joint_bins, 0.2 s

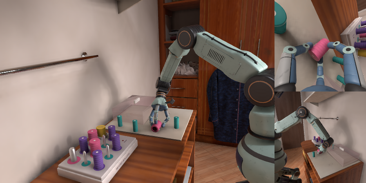R joints 29 44 92 43 72 -93, 424 -96 40, -7 70 -71, 83 43 34, 46, tips 0 -31 146, 27 16 146, -27 15 147. Torso joints 149. Base. Camera 104 786 486, 42 -87 -27, -91 -42 -7

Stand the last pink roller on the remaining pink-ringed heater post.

128 128 128 128 128 128 69 128 129 128 126 127 127 129 127 127 128 128 128 128
